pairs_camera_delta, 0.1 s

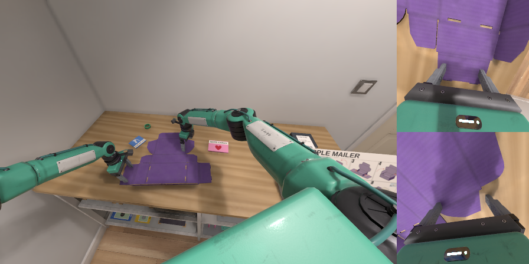R -72 71 972, -1 74 67, 34 -63 70, 109. L -380 221 818, 21 69 69, 1 70 -71, 80. Base. Head -23 45. Camera 749, 0 -71 -70

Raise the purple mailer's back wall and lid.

R: position x=-3 y=+4 z=+3 rotation rx=-1.0 ry=+0.7 rz=+1.4 grip=+1 | L: position x=+1 y=+13 z=+12 rotation rx=+0.0 ry=+0.2 rz=-0.1 | base forward=+0 left=+0 turn_left=+0.0 | head pan=+0.1 tilt=+0.0
